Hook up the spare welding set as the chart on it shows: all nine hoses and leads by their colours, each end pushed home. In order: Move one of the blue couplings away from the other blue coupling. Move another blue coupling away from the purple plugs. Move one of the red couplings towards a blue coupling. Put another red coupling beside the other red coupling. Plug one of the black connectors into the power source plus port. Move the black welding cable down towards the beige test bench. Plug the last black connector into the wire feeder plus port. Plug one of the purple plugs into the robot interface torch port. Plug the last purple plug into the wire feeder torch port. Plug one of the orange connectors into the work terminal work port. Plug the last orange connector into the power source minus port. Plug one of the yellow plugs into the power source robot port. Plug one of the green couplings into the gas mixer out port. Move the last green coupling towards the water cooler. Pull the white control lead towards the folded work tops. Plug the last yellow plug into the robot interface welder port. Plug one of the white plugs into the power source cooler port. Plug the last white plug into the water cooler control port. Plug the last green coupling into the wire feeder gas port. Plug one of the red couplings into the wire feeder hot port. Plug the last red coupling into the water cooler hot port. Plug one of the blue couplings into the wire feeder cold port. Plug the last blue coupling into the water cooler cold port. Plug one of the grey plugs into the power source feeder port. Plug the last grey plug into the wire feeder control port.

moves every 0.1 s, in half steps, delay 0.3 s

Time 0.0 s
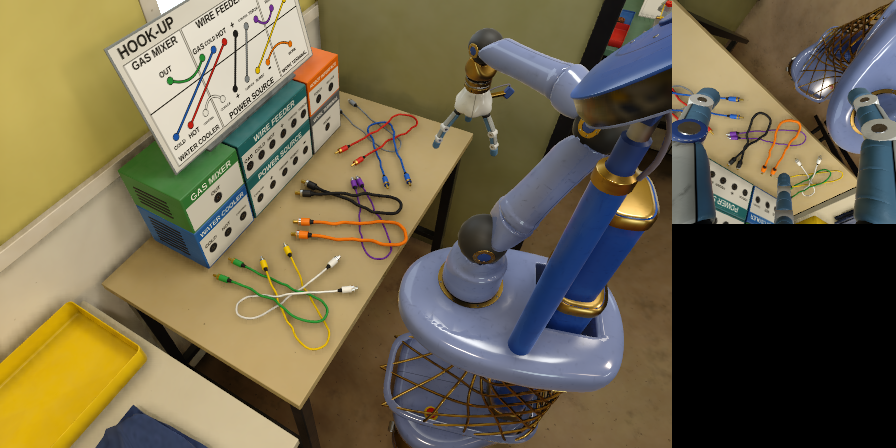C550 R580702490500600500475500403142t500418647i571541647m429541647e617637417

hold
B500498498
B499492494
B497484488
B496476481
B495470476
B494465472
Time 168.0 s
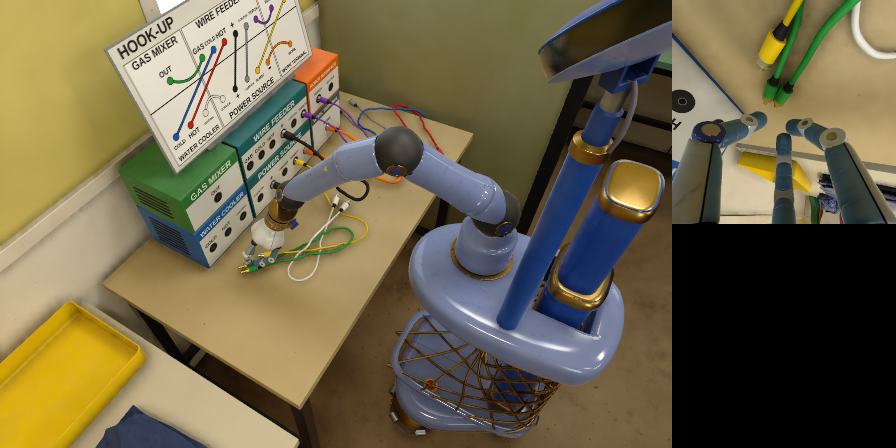C550 R438761440450586488524500403020t500468647i510506647m490505647e528655426

hold
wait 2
R500524498500496500500
R500546498500492500500
R500550500500494500500
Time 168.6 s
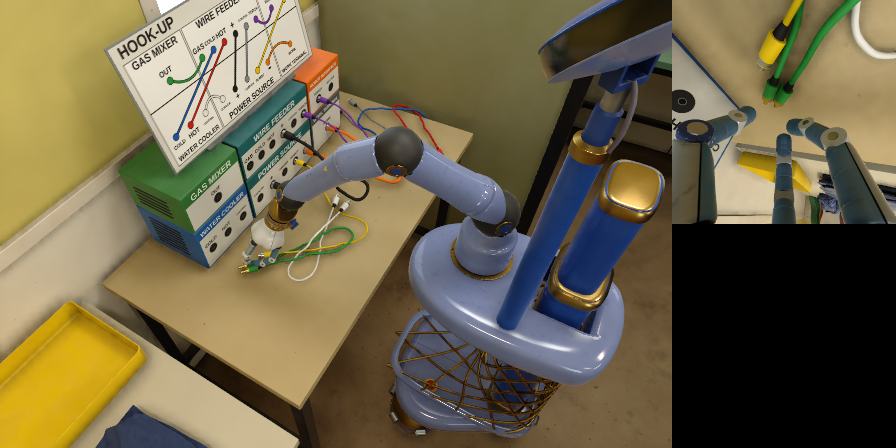C550 R438761440450586488524500403028t500457647i510506647m490506647e528655426

R500542500
R500534502
R500526504
R502520500t500500499
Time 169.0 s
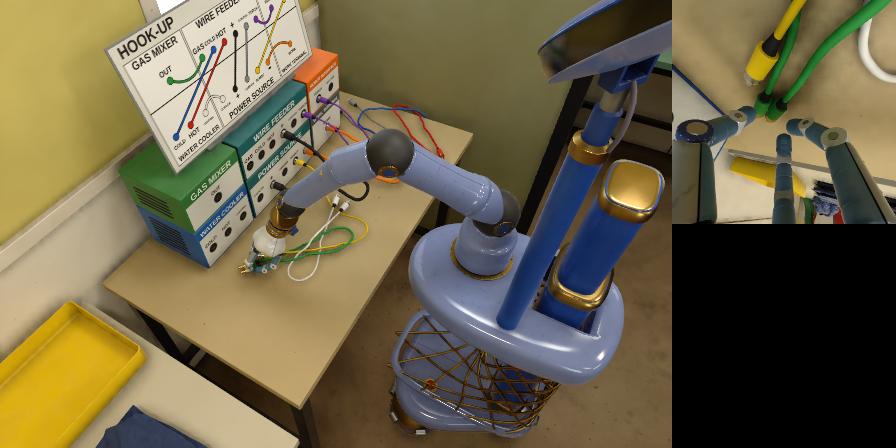C550 R438769440451586486527500404028t500457647i510506647m490506647e525659428

Rt500502499
Rt500502499
Rt500503500i505502502
Rt500511500i500498501m505497498
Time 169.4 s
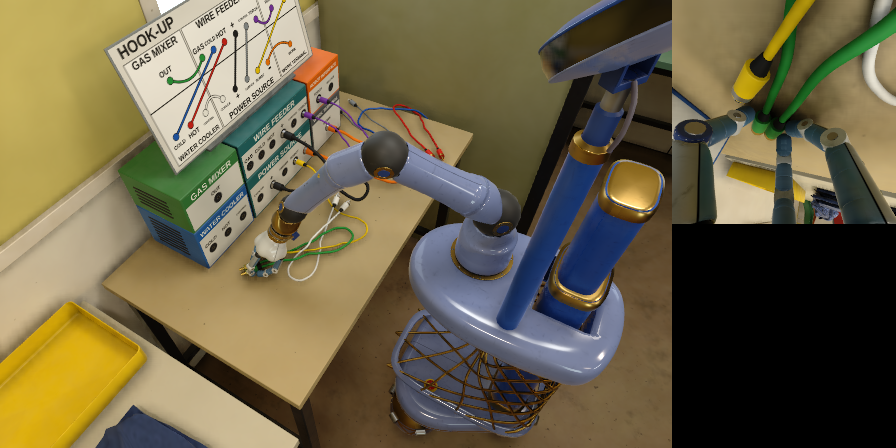C550 R438774440450586486527500404027t500456647i508505646m490506647e523662430

Rt500518501i498496501
Ri496494501m506496498
Ri495492499m509493496
Ri494489496m512489493
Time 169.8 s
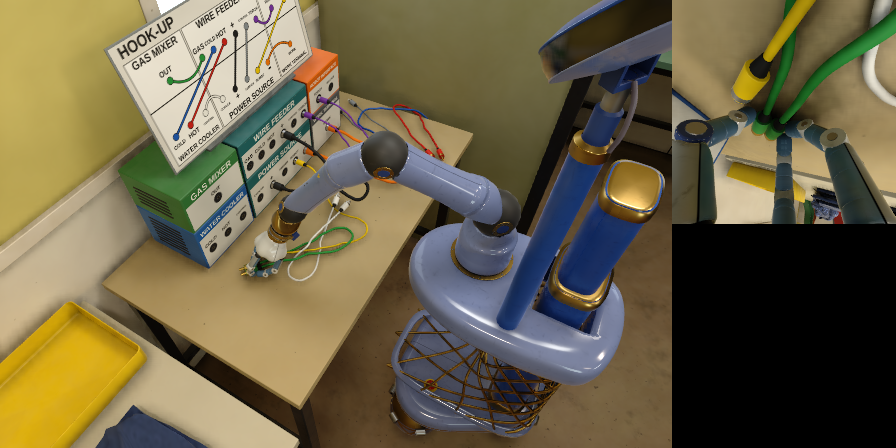C550 R438774440450586486527500404025t500459647i507505646m491506647e522662431

R498504498i494486493m513486491
Ri496485493m514484489
Ri498486494m514483488
Ri499487494m513484488
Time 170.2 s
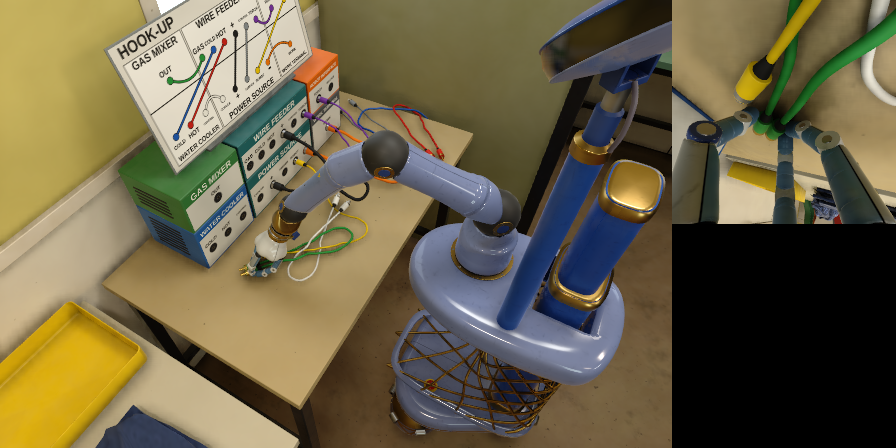C550 R438774441450586486527500404022t500460650i506506648m493506647e523662431

hold
hold
hold
hold
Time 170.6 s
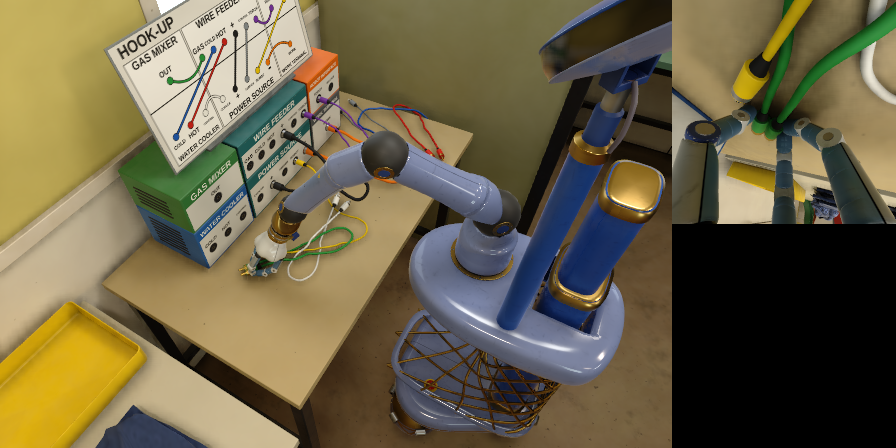C550 R438774440450586486527500404022t500457650i508502647m495504646e523662430

R500476502t500518495i493500497m504497498
R500450502t500531489i478491486m518489486
R500436500500498500500t500542481i466484470m529481471
R500440500t500542480i464477462m534476462
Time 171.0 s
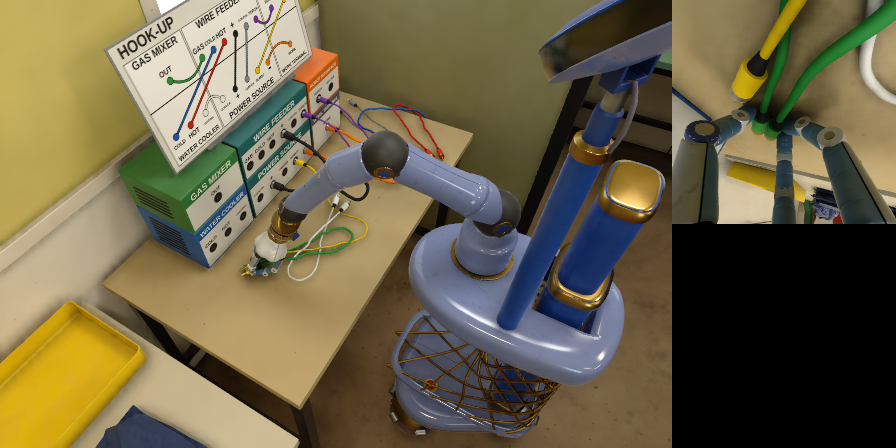C550 R438774440450586486527500404022t500457650i509501646m496503646e523662430

R500462500t500539482i464475461m533476464
R500486500i466475463
hold
hold
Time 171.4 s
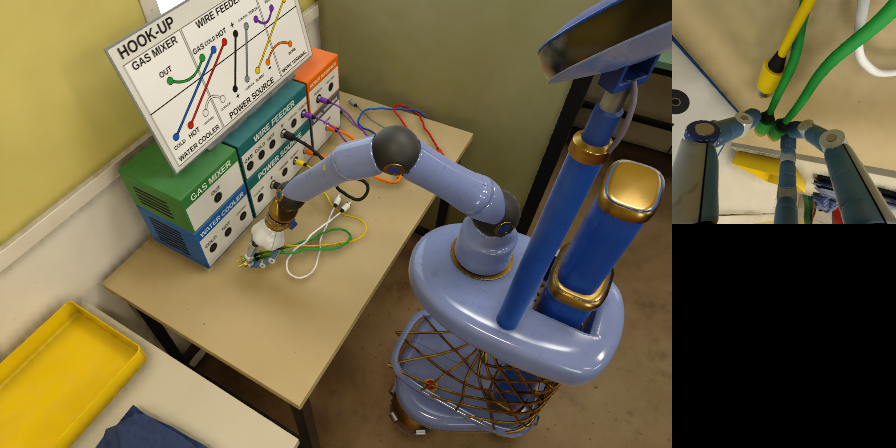C550 R438762440450586486528500404020t500463648i507507646m497508646e528656427

Ri466475463m531476464
Ri467475463
Rm530476465
Ri468475463m529476465
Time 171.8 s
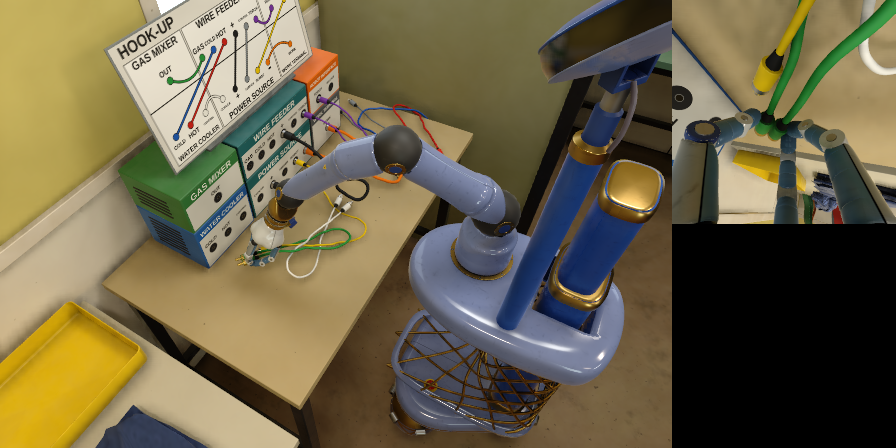C550 R438761440450586486528500404020t500463648i507507646m497508646e528656427

hold
Ri469475463m528476465
Rm527477466
Ri470475464
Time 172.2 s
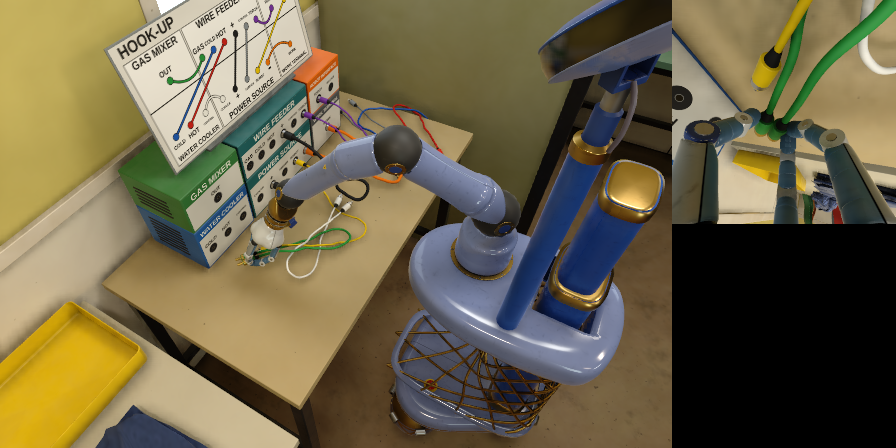C550 R438761440450586486528500404020t500463648i508506646m498507645e528656427

Ri471476465m526477467
R502492498i472476465
R510468497500502502500i472476466m524478468
R519438496497504506500i473477467m523478469
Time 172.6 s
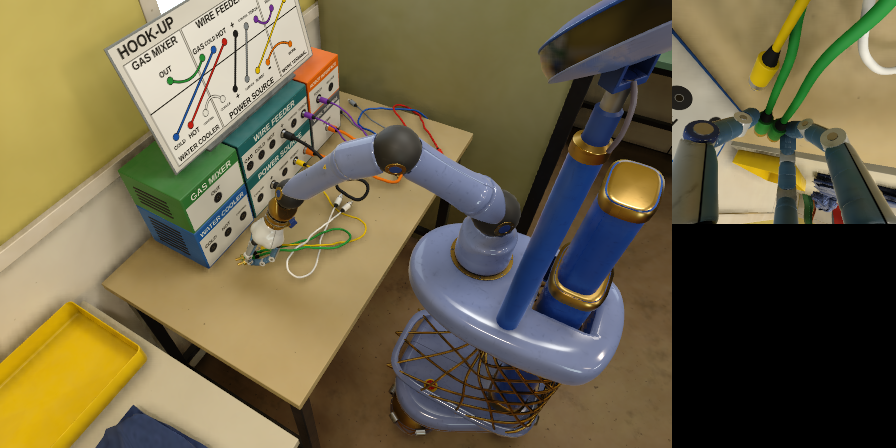C550 R438761440450586486528500404020t500462648i507505645m497507644e528656427

R529408493497506508500i474477468m522478470
R535388490497508510500i474477469m522478471
R537378488499508510500t500541482i475478471m522479472
R537376490499508510500m522479473
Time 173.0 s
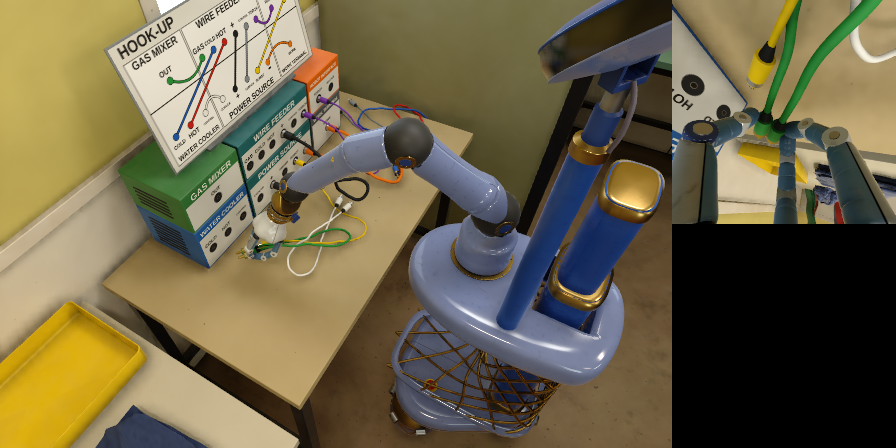C550 R440754440448584486526500404019t500461648i508504643m498506642e533651427

R535376490497508510500i475478472
R533376487497508510500
R532376485499508510500
R528386485499508510500
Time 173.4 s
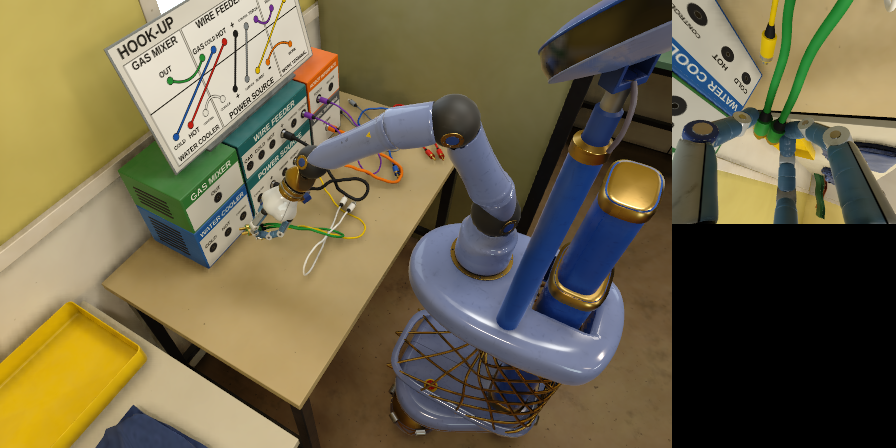C550 R448725437440579488520500402019t500461648i508504642m498506641e553638425

R515422491499506506500
R504460496500504502500
R500478496500502502500i475478473
R504480496
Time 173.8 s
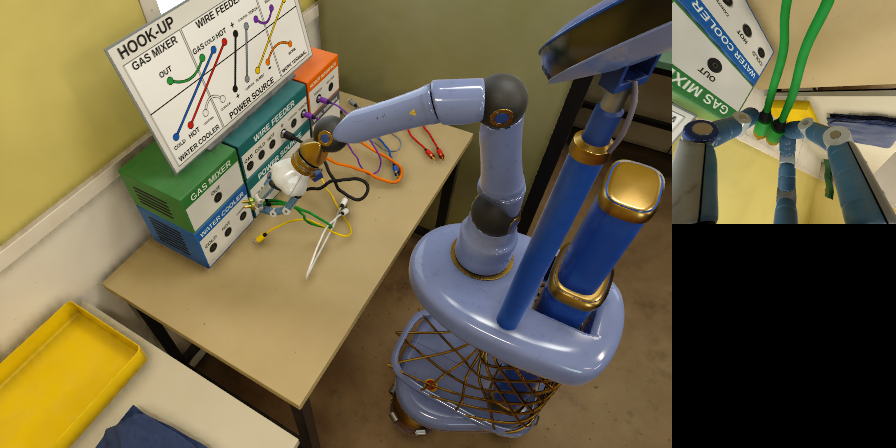C550 R454702435433574490515500401019t500461648i508504642m498506641e572631429

R504480496
R502480496500502500500
R502478496500502502500
R504478496
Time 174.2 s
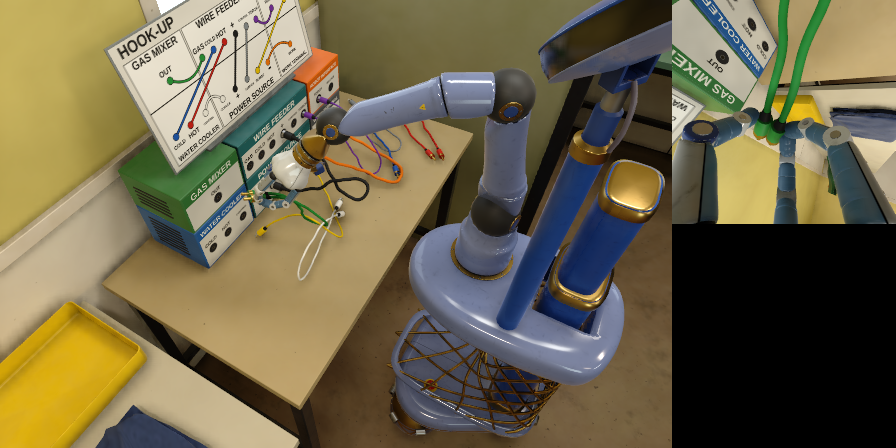C550 R455695434432573491513500401019t500461648i508504642m498506641e576630432

R504480496
R502480496500502502500e509500493
R502480496t500541481e509500487
R505476494e510498485
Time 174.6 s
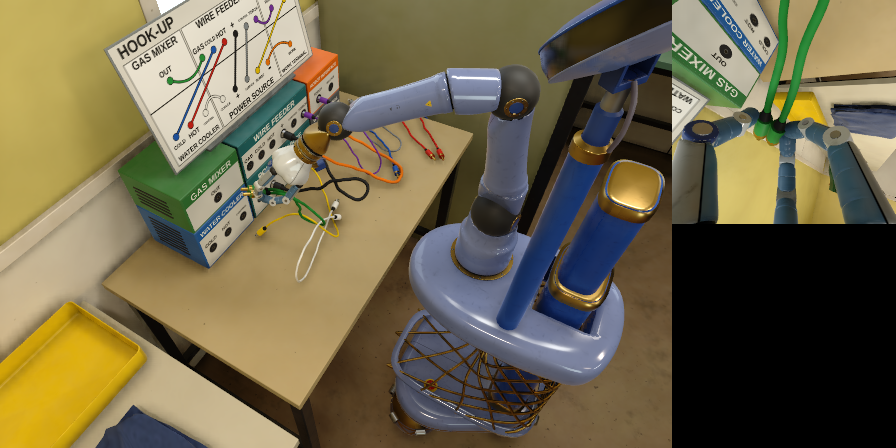C550 R456691433431572492512500401019t500461648i508504642m498506640e579629434

R507458493502504502500i476478474
R511420487501506506500e523506412
R516386478499508510500e524516384
R517372474499508512500m521479474e513524391
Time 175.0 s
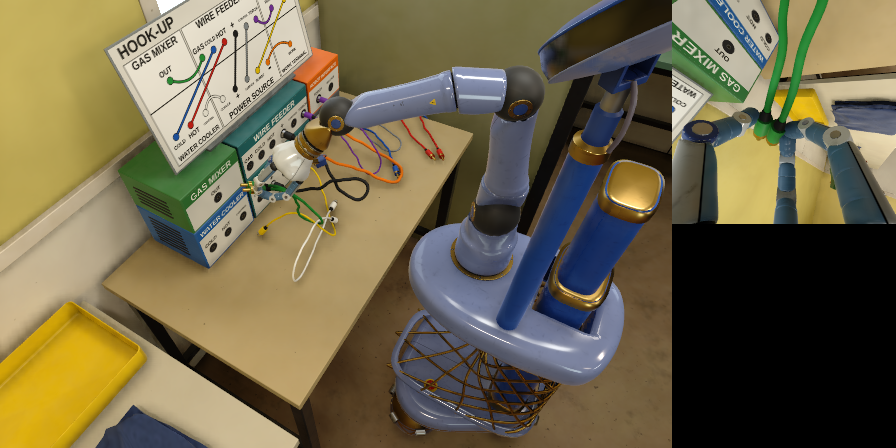C550 R456686432430571492511499401019t500461648i508504642m498506640e580629433

R515374475501508510500e510516439
R513376475501508510500e510504485
R511376475499510510500t500542481e502500500
R505380466499512510500i476478475e485504492
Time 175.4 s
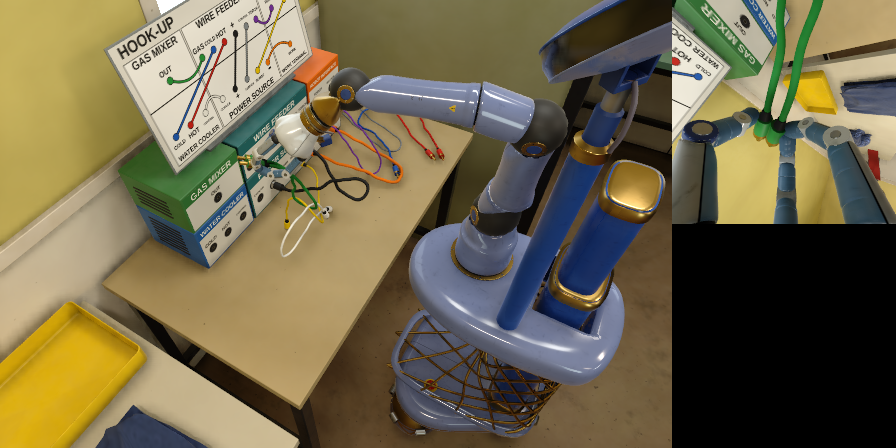C550 R459661428425565496505500400019t500461648i508503642m498506640e585632412

R491414453499516506500e462518458
R464490438500520500500e435544413
R442564436499524492500i476479475e422562397
R439602449499524488500e432562417
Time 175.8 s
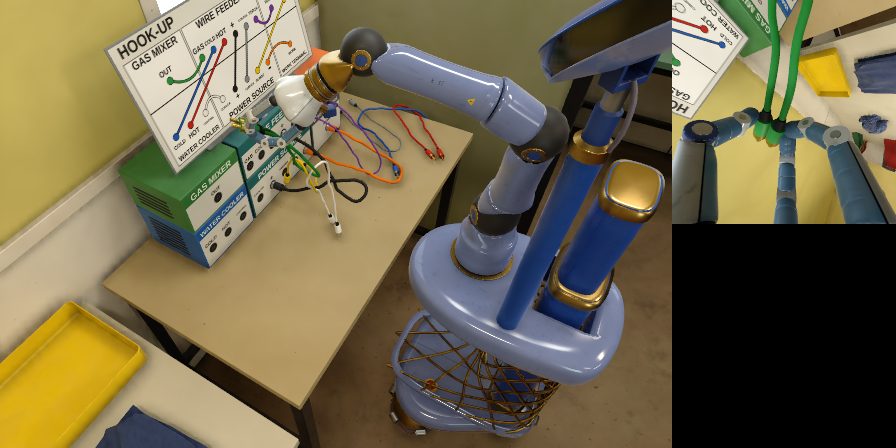C550 R461638423420560501499500400019t500461648i508503642m499505640e585633409

R455612473497522488500
R473616493495522485500
R481622506496520483500
R486624517496520483500i476479476
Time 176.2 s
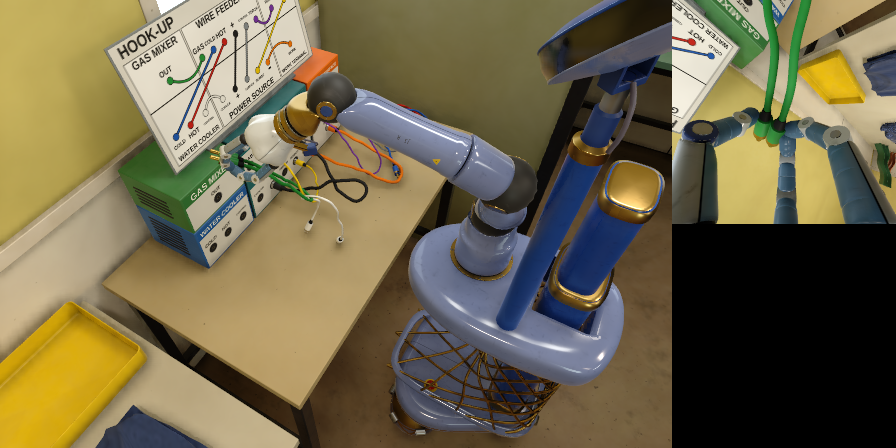C550 R451646410424564514482500402019t500461648i508503642m499505640e570644391

R489622527495520485500
R491618533495520485500e468532483
R489612545496520483500e458528494
R488606561496520483500e449528503
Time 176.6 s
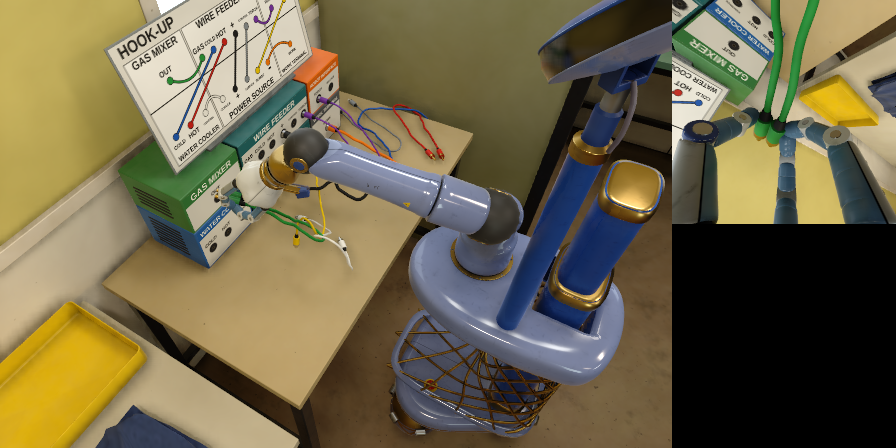C550 R446673411435572523467500406019t500461648i508503642m499505640e563654381

R484598575495520485500
R485588587493520487500
R484580593493518489500t500542480
R482574595493516491500
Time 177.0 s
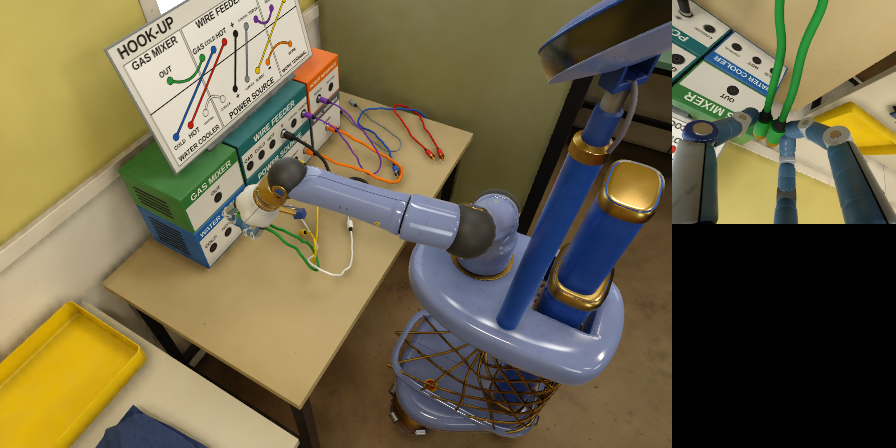C550 R444701423449581530452501412019t500461648i508503642m499505640e554660379

R473566586493512493500i476479477
R455550570
R444532551498504500500
R448516537
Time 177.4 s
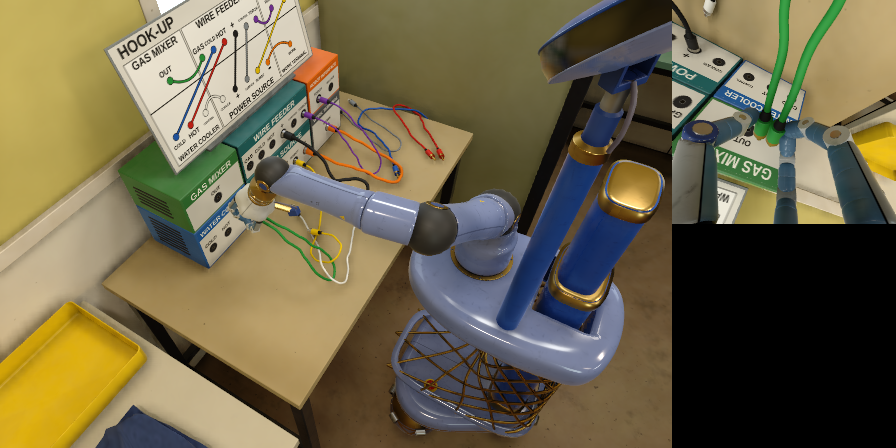C550 R440719443459586531441501420019t500461648i508503642m499505640e540666386

R459506524
R479498512
Ri477480477
hold
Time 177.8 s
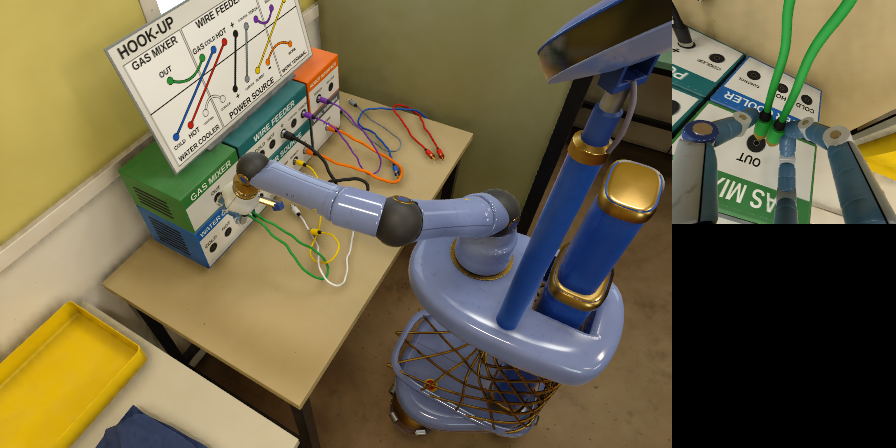C550 R429726454461587531438501421019t500461648i508503642m499505640e527673396

Ri477480478
hold
hold
R500498498
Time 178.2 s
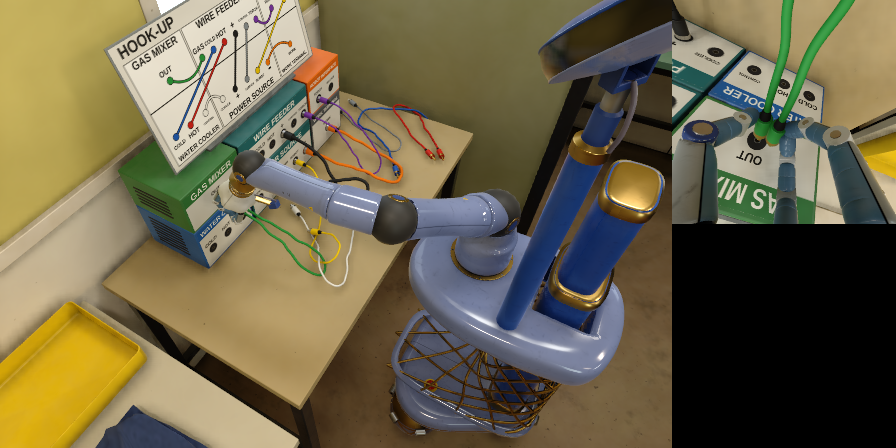C550 R427726455461587531439500421019t500461648i508503642m499506640e525674398

hold
hold
hold
hold
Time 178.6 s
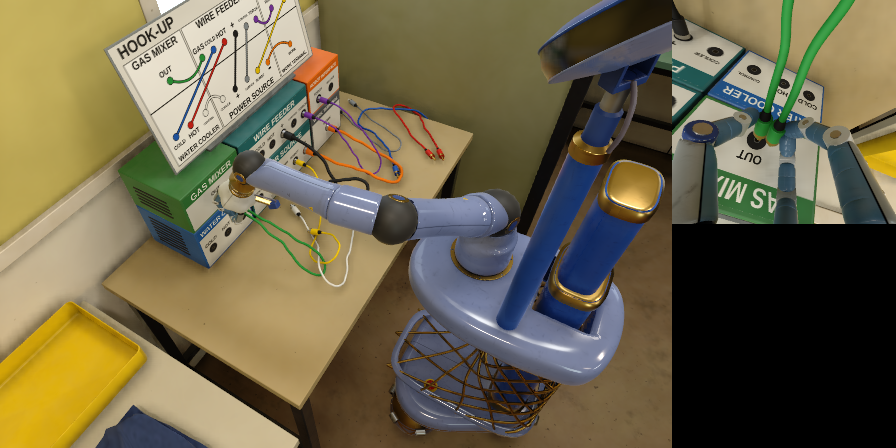C550 R427726455460586531439500421019t500461648i508503642m499506640e525674398

hold
hold
Ri477480479
hold
hold
hold
hold
Rt500542479
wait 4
R498498500
R492498503497506494500i477480479
R483498508493510489500t500542479
R479498512491512487500
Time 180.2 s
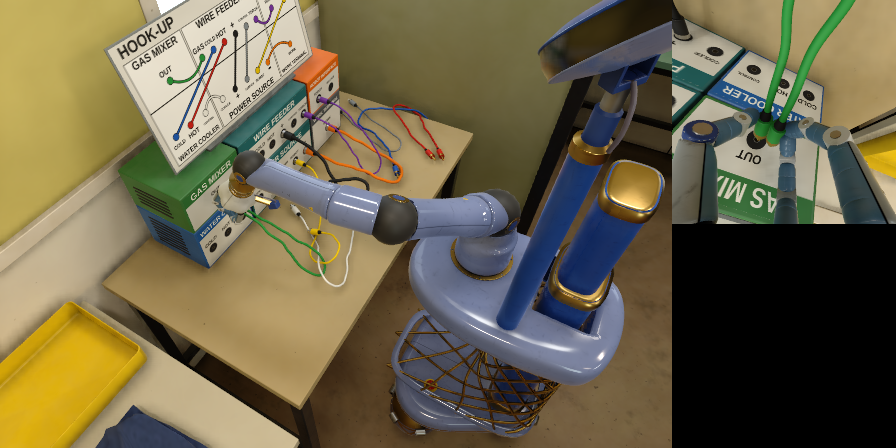C550 R427726455460586531439500421019t500462647i508504642m499506640e525674398

R481500510491512489500
R489500507495508493500
Ri478480480
hold
